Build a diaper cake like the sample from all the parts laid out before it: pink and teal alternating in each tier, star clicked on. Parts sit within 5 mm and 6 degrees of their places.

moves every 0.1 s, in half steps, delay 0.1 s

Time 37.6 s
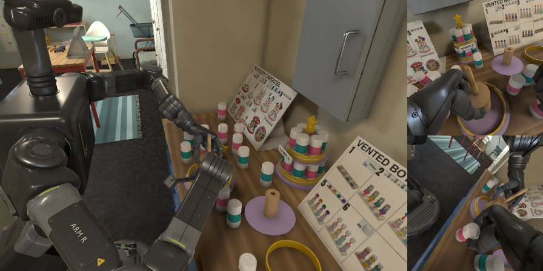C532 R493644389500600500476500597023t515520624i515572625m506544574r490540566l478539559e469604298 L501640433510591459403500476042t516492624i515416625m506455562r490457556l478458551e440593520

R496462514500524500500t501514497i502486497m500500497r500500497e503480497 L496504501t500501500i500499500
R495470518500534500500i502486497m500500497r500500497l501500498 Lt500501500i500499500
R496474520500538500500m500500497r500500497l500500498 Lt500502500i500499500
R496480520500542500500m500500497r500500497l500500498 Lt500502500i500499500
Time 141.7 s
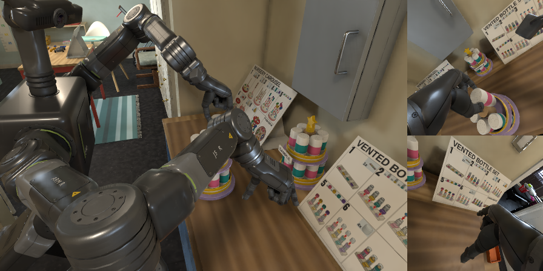C532 R537615361500600500598500481072t515488623i515606624m506543574r490540566l478539559e471563298 L506592422500600500403500474021t515479624i515430626m506455563r490458556l478458550e445533486

L489498499
hold
hold
hold
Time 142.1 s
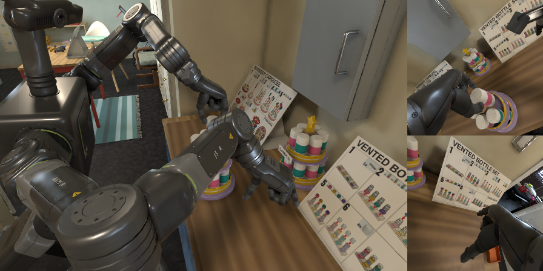C532 R537615361500600500598500481072t515488623i515606624m506543574r490540566l478539559e471563298 L505592422500600500403500476021t515479624i515430626m506455563r490458556l478458550e445533487

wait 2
R497496505 L495498504
hold
L497498503
L499498503
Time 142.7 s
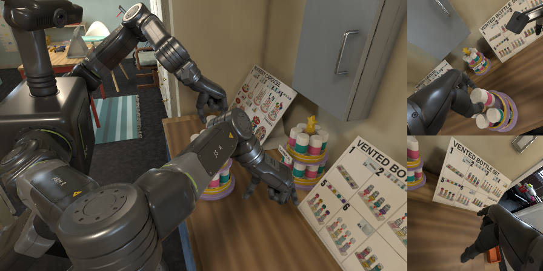C532 R537615361500600500598500481072t515488623i515606624m506543574r490540566l478539559e471563298 L504592422500600500403500476021t515479624i515430626m506455563r490458556l478458550e445533487

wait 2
L499512503
L499526504
L499546504501500502500
L499556503503500501500
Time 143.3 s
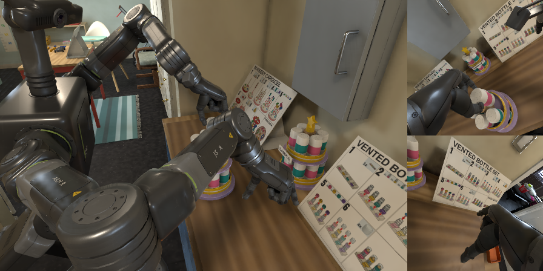C532 R537615361500600500598500481072t515488623i515606624m506543574r490540566l478539559e471563298 L505595422500600500403500476021t515479624i515430626m506455563r490458556l478458550e446534487

L496566501504500501500e519518488
L496564501506500500500
L496556501
L498544501
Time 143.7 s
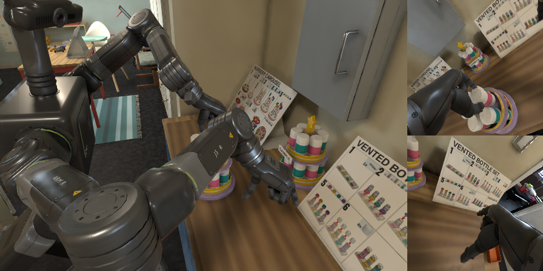C532 R537615361500600500598500481072t515488623i515606624m506543574r490540566l478539559e471563298 L505607422499600503403500476021t515479624i515430626m506455563r490458556l478458550e449538485

L499534498
L501524496t500489498i501511498r500499500
L498522494t500496499i500504499r500499500
L499518496t500501500i500499500r500501500
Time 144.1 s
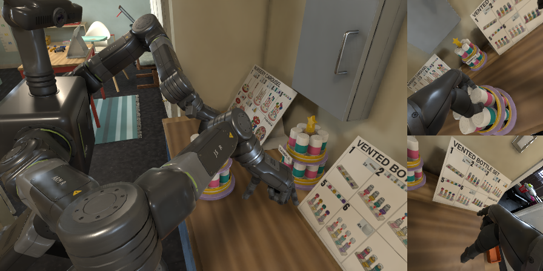C532 R537615361500600500598500481072t515488623i515606624m506543574r490540566l478539559e471563298 L505615421499600504403500476022t515479624i515430626m506455563r490457556l478458550e452542484

L497512499t500501500r500501500
Lt500502500i500499500
Lt500502500i500498500
L496494501t500503500i500497500
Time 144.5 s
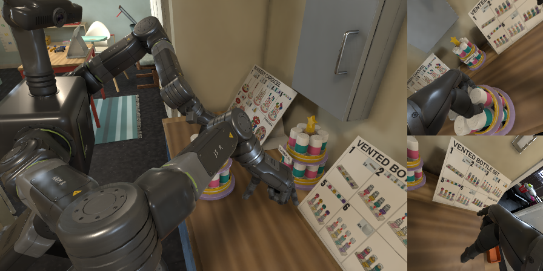C532 R537615361500600500598500481072t515488623i515606624m506543574r490540566l478539559e471563298 L505617421499600504403500475025t515482624i515428626m506455563r490458556l478458550e453543483

L498480501
L499464504500502500500t500501500i500497500m500501503r500501502l500501501e489482504
L501452516500508500500t500499500m500501506r500501506l500501503e479478521
L503450530498518501500t500498500i500499500l501502506e474484542
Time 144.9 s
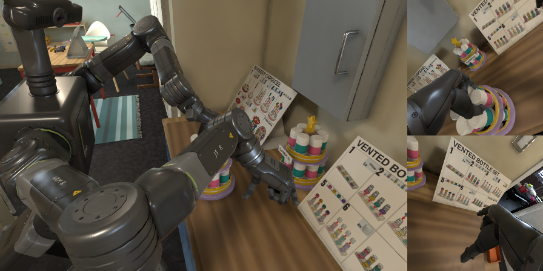C532 R537615361500600500598500481072t515488623i515606624m506543574r490540566l478539559e471563298 L505613421499600504403500476029t515484624i515424626m506456564r490459557l478459551e451540485

L508464550498528501500m500500506
L512478563498536501500m500500506r500500502l500500502
L514488571500540500500r500500502l500500502
L514490569500542500500r500500502
